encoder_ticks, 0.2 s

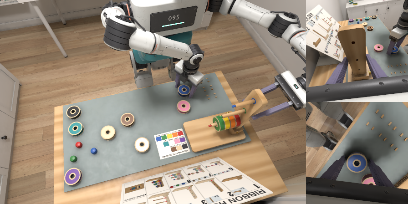R joints 117 3 -118 108 -68 59 -28, 340 23 23, 0 0 -100, 87 50 0, 79. L joints 87 44 -73 59 -47 85 -72, 578 176 196, 0 -82 -57, -100 0 0, 60. Torso joints 290. Base. Camera 779 -252 799, -47 12 -88, 25 97 -1
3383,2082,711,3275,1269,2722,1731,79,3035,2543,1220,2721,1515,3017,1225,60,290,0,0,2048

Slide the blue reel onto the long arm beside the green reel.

3383,2084,710,3278,1268,2719,1733,39,3035,2544,1220,2722,1515,3016,1224,50,290,0,0,2048
